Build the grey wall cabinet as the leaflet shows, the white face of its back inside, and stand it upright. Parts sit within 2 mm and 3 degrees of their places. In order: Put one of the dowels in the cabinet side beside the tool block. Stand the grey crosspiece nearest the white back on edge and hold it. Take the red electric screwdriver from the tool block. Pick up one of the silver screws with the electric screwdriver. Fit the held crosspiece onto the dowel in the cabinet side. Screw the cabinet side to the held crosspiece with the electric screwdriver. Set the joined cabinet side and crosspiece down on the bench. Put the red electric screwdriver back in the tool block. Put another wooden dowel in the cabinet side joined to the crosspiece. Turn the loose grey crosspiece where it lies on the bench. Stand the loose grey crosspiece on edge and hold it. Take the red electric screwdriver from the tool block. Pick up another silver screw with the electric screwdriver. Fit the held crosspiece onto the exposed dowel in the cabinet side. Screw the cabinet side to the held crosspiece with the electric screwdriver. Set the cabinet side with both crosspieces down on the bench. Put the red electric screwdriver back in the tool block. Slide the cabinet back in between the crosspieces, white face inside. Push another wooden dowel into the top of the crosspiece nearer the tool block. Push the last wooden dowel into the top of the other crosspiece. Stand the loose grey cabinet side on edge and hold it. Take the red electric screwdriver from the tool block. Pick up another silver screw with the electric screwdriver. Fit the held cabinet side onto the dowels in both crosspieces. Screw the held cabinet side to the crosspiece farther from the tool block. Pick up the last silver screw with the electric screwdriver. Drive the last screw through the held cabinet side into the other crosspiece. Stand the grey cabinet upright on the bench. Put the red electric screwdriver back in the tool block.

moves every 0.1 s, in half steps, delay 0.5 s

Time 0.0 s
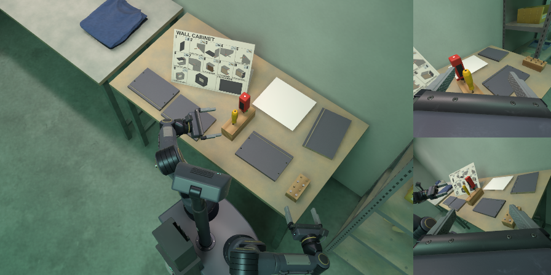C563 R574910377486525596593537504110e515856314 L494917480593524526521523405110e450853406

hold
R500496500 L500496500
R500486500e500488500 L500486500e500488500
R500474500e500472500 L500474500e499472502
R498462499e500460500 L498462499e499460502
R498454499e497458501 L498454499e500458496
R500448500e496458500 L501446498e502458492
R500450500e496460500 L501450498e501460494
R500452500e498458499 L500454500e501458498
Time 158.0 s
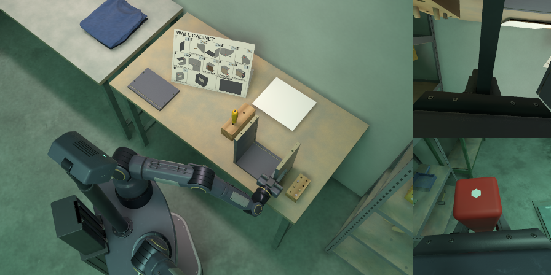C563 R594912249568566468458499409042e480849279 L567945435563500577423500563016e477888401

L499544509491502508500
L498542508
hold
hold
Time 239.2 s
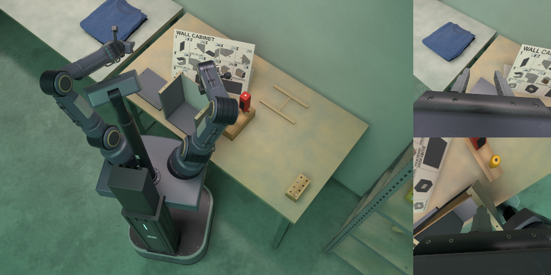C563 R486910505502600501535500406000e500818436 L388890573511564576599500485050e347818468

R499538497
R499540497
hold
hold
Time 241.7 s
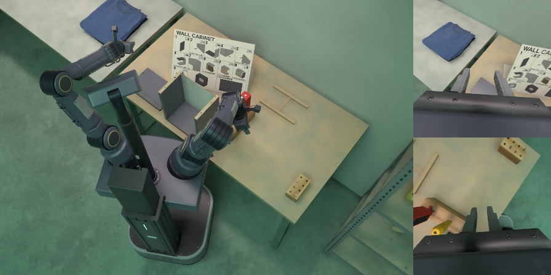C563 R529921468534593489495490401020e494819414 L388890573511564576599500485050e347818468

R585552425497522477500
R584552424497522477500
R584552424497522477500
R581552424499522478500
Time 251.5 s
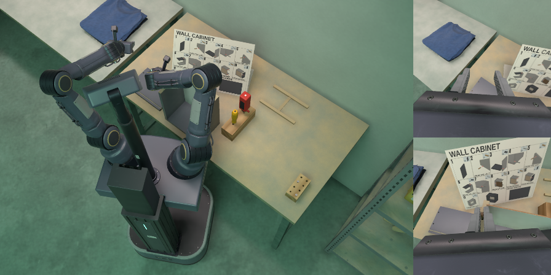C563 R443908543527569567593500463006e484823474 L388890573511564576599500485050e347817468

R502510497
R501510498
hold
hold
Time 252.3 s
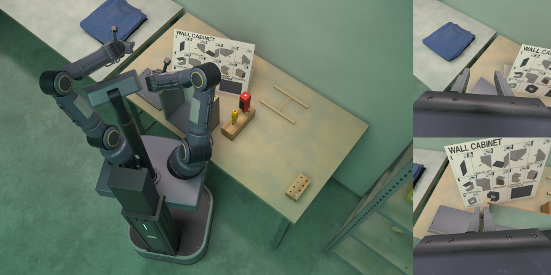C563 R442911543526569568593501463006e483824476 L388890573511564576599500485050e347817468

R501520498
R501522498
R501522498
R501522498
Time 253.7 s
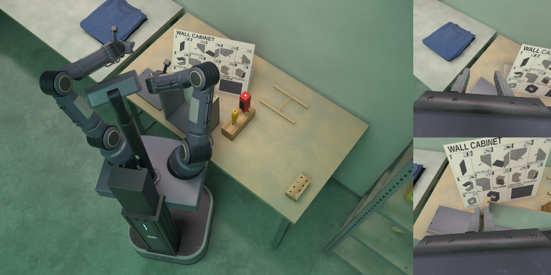C563 R442913543527568569593501463006e482824478 L388890573511564576599500485050e347818468

hold
hold
R499490497
R499482497
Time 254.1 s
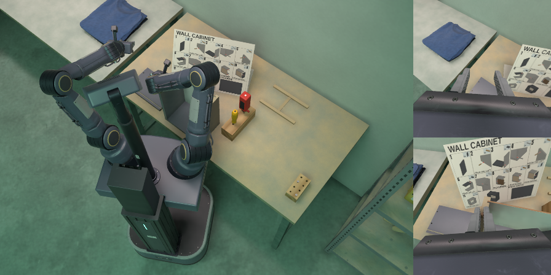C563 R443913543527568569593500463012e482824477 L388890574511564576599500486050e347818468

R499476497496500502500
R501476498491500504480
R503484499480500507500
R502496497471500511500
R500504496469500514500
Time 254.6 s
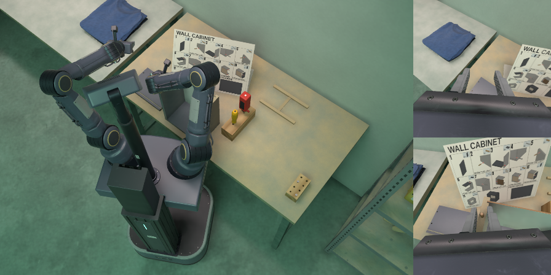C563 R443912543527568569593501463020e483824477 L388890573511564576599500485050e347818468

R499504495467500513500
R499502495467500513500
R499502495466500515500
R500504496466500515500
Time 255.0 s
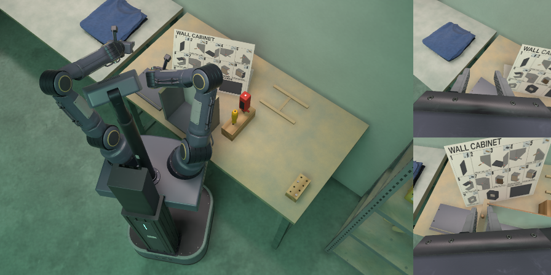C563 R443908543525574563593500463019e486823473 L388890573511564576599500485050e347817468

R500502496467500513500
R499500495465500512500
R497500494467498513500
R499502495470500512500
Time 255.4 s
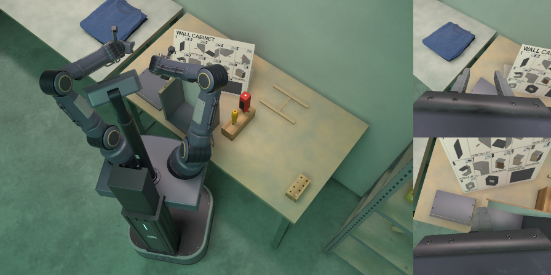C563 R442908542517589543593500463000e490825475 L388890573511564576599500485050e347817468

R500506496476500509500
R500510496485500505500
R500514496
R501518498
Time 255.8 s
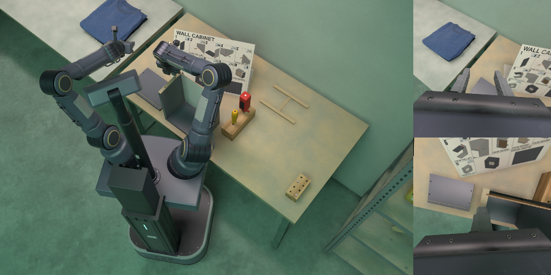C563 R442909542507598518593500463000e494829481 L388890573511564576599500485050e347817467

R501520498
R502524497
R502532497
R504538498
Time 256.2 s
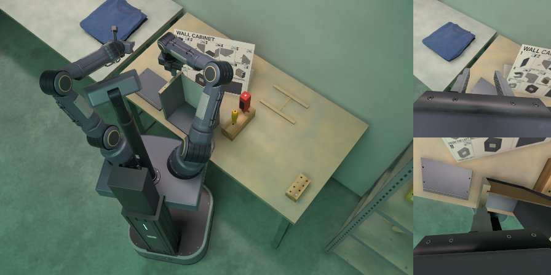C563 R442911541500600500593500463000e495833486 L388890573511564576599500485050e347817467

R504540498
hold
hold
R502534497
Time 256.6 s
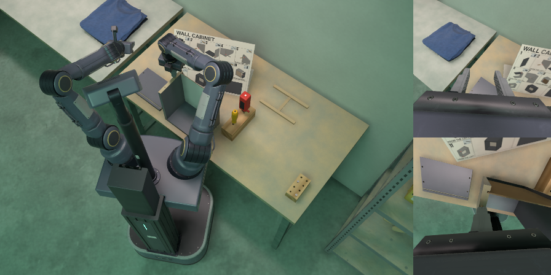C563 R442912541500600501593501463000e495834487 L388890573511564576599500485050e347817468

hold
hold
R502536497
R500538496
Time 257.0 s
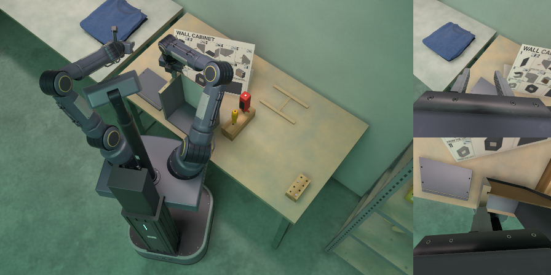C563 R442913541500600501593501463000e495834487 L388890573511564576599500485050e347817468

R499540497
R501540498
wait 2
R501532498
R502524497
R502510497
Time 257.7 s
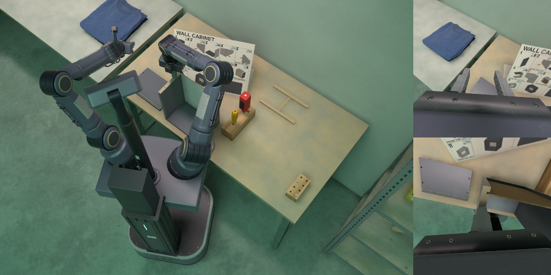C563 R442914541500600501593500463000e495834487 L388890573511564576599500485050e347817468

R499492497
R501472498
R500456496
R500462496
R499478497
R501490498
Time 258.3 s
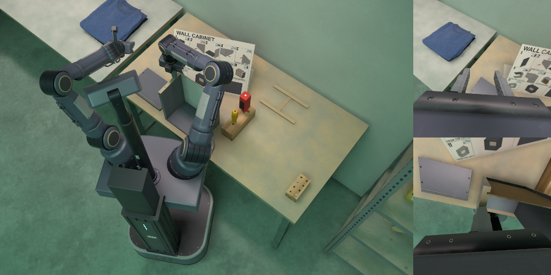C563 R442914541500600500593500463000e495834487 L388890573511564576599500485050e347818468

hold
hold
hold
hold
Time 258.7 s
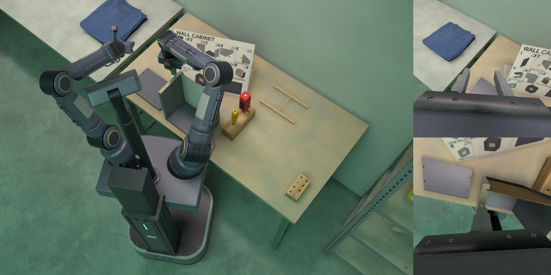C563 R442907541500600500593500463000e495833485 L388890573511564576599500485050e347818467

hold
R499502497
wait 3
B498503500
B493512500
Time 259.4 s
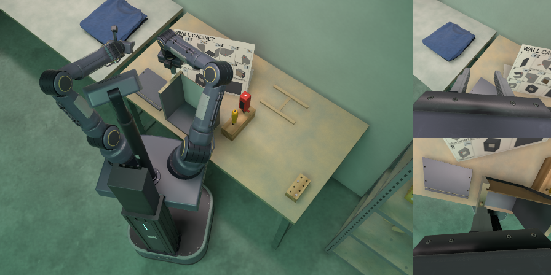C563 R442906541500600500593500463000e495832485 L388890573511564576599500485050e347817467

B487525500
B481537500
B476546501
R494498499 B473550501
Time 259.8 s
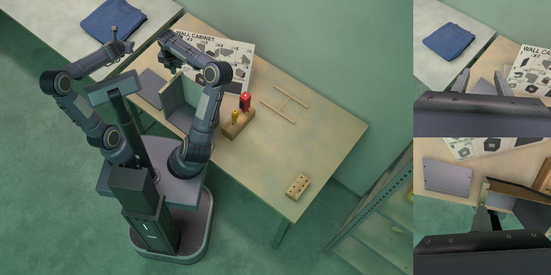C563 R442906541500600500593500463000e495832485 L388890573511564576599500485050e347817467

B473551500
B474549500
B478542501
B483532501
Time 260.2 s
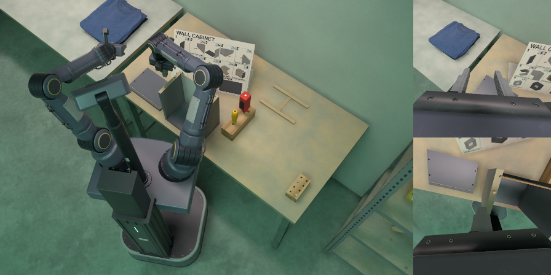C563 R429906537500600500593500463000e484832481 L375890569511564576599500486050e336817464

B489521500
hold
hold
hold
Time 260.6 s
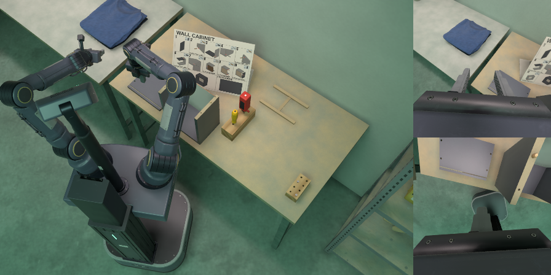C563 R405906529500600500593500463000e460832474 L350890561511564576599500486050e313817456

hold
hold
hold
hold
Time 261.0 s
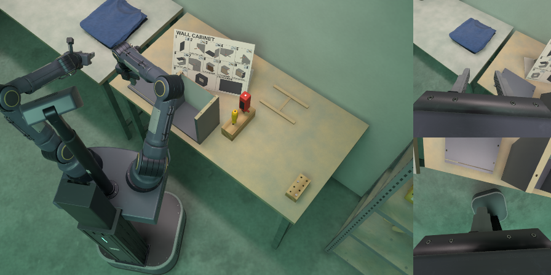C563 R397906526500600500593500463000e450833471 L343890559511564576599500486050e302817453

hold
R505506507501502498500 L508508502499502497500
R510514522505506496540 L517520510499504497530
R519526543507514492540 L531542523497508494500
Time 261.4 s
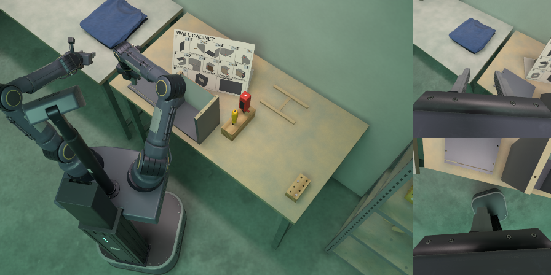C563 R397906527500600500593500463000e450833471 L343890559511564576599500486050e303817453

R528538563510520487540 L546560532496514491500
R535548578512524484540 L555574537495516488500
R539552585514526483540 L560580540495518485500
R540554586514526483540 L562582541495518485500e582524587
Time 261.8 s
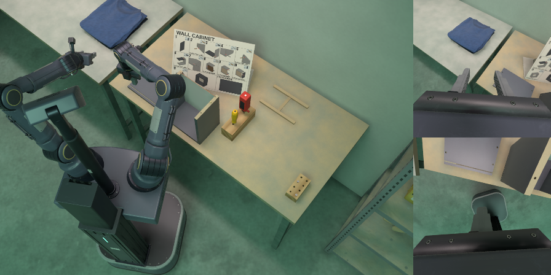C563 R398907528501600501593499462000e450833471 L344892559512565575599499485050e303818453

R539552580516524484540 L559576539495518488500e594528577
R544562567523528481540 L562574541495518488500e577542582
R552574553531534474534 L561582542495518485500e550560589
R553580540538532474500 L561582542495518485500
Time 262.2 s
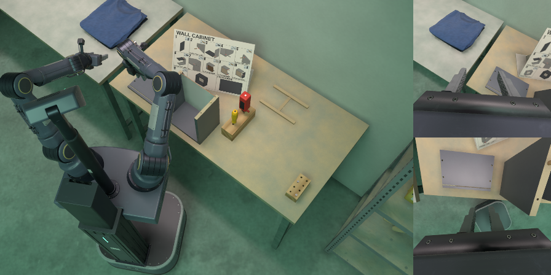C563 R404916543512599507585494448034e446837478 L354906567525566571596491475071e309820467

R554580531546528473500 L564584542495518485500
R553574524548520477500 L561582542496518486500e515588582
R550570517550514481500 L561580542496518486500
R546568513554506483500e451530520 L562582545495518485500
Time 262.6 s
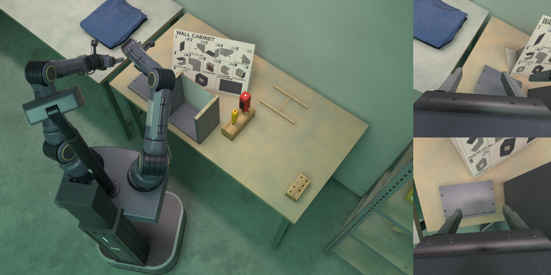C563 R414930560528595516571491430091e439846488 L368923577540566564591480463080e325826485

R542564508552496486500 L562582545495518485500
R532560497543488493500 L553576536495516488500
R522558490532484497500 L542572527497512489500
R510550490518488501500 L525558517500506493500
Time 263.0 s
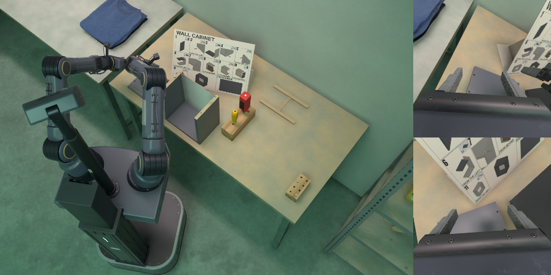C563 R425947567549579538556505417104e430850492 L381942586555563554582469452080e331843503

R503546495 L513550505
R498532499 L506532501
R498520499 L501520498
R500508500 L501508498500500500500
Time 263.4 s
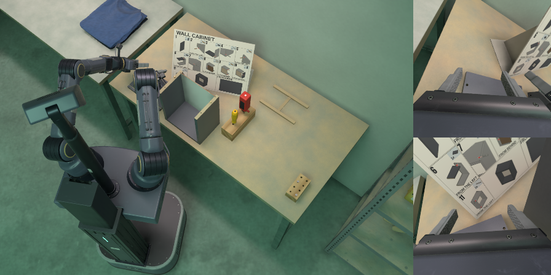C563 R433961568552557564560528426104e420857496 L394960595568560543572460443080e338865516

hold
hold
R499498497 L499498497
hold
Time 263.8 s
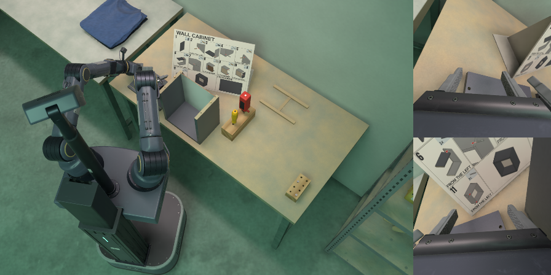C563 R434970567549554568563532429104e418865500 L397970596570558542570458442080e339878520

hold
R499498497 L498496499
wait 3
R500500500 L502502497
R497504501 L502506497
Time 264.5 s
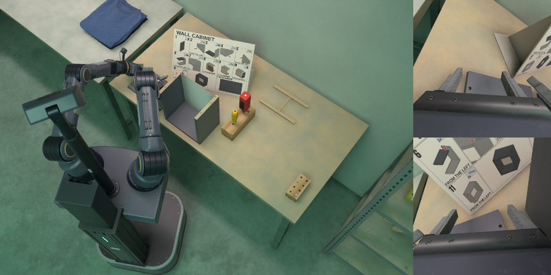C563 R433971568549554568563532429104e418866500 L396971596570558542570458442080e339879520

R496512502 L503512495
R494516503 L505516491
R493512505 L507514488
R490506506 L510508487
R486502508 L511500488
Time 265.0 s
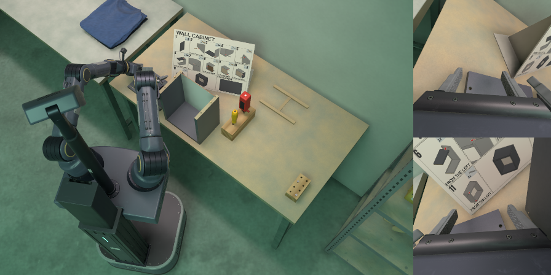C563 R433971568549554568563532429104e418867500 L396971596570558542570458442080e339879520

R486500508 L512498486
R489498507 L511498488
R486496508 L514494487
R485480505 L513480485e510484494
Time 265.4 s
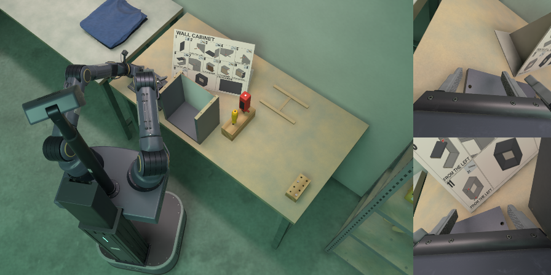C563 R432974569549554568563532429104e417870501 L397974595570558541570458442080e339881521

R484460500 L511460481
R480442495 L509444477
R475434490 L504434472
R473434487 L500434468
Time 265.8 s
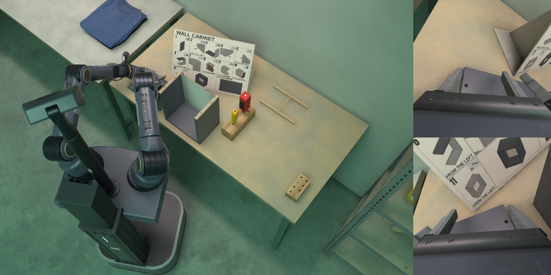C563 R430974570550554567563531429105e416871501 L399974594569559543571459443081e339881521

R469434482 L498436464
R465438477 L494440459
R461442475 L490442457
R459448471 L488448454
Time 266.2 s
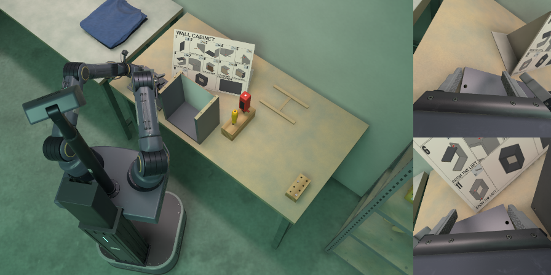C563 R429968569551554567563530428105e415865499 L398968593568559543572460443081e339874519

R458454469505496503500 L489456452499504495500e481458477
R458462469511496497500 L487464451504504489500e471470483
R458466469517496491500 L485470450512506484500e456484488
R456474468524498486500 L485476450518506478500
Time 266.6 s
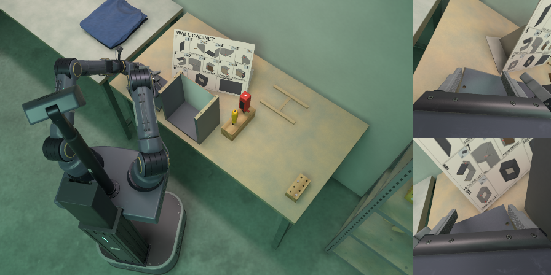C563 R425955564551554567563530428105e415854493 L394955588568559544572460443081e334861515

R458478469528498484500 L487482451522506474500
R456482468529496482500e434530499 L487486451524504475500
R456484468529496482500 L487490451524504475500
R460488470528496484500 L488494454521506475500
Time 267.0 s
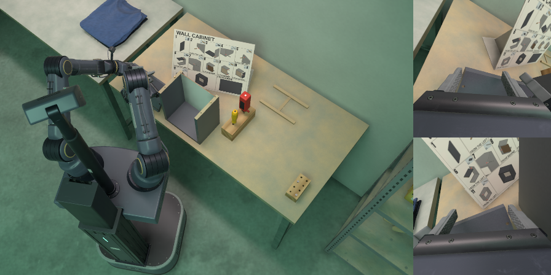C563 R419946557552551569564531429105e412847488 L387946580569557545571460442081e328851509

R462492473527494486500 L489498455518506478500
R464494474526494487500 L490500457516506480500
R466498478522496490500 L493502461513506482500
R474498485516496493500 L498502467508506486500
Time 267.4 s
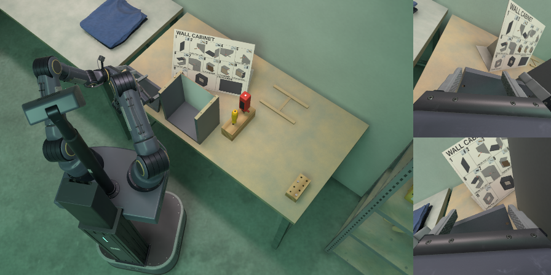C563 R412942549558531575568532434105e399850486 L381942572576538553565461435081e318851509

R479498492511494497500 L505504475503506490500
L511502481
hold
hold
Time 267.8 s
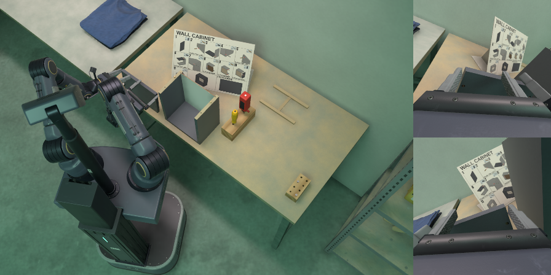C563 R406941541560510579573533440105e385859485 L375941565580517558560465428081e310858512

R492498502 L513502489
R495498501 L510502490
R499498497 L506502494
R504498493 L501502498
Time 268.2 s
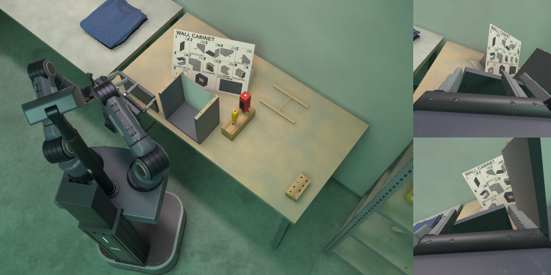C563 R404941539561501580575532442105e380864484 L373942562580508559558466426081e307862513

R511498488 L494502503
R518494485 L488496509
R518478485 L487482511
R515458490 L489468507
R515442502497498501500 L485460503502506508500
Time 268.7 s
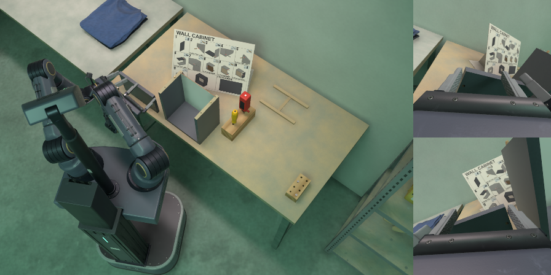C563 R404941538560501580575533443104e380863484 L372942562581508558557466425080e307862513

R518428520496496500500 L483462497502512517470
R522416543491494499500 L477472491502520529500
R524410558488490500500 L471484486505528540500
R528414560487486499500 L466492483505534547500
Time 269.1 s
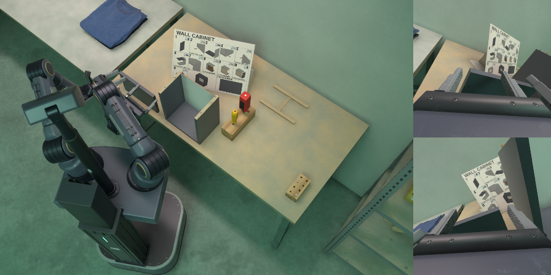C563 R407939536559501581576534445104e381861483 L370941564582509557555464425080e306861512

R528418555483484497500 L464494482505536551500e530452469
R530432543479480497500 L463496481505536551500e535458472
R533448531474476497500 L461496480504534549500e535464476
R534466517467472497500 L458494480506534550500
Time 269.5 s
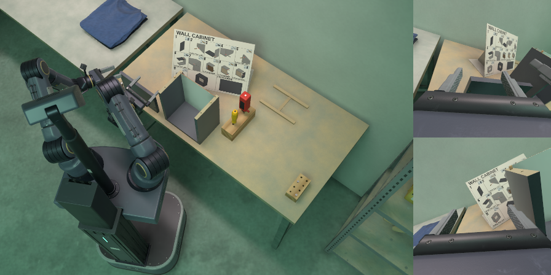C563 R410924541556504583578532446104e390846478 L366933564585518549553471420079e306851506

R537480503463468497500 L457494482505536551500
R538494490460464498500 L457496482503536550500
R539506481456460496500 L457494482504534549500
R539510476456460496500 L454492483506534550500
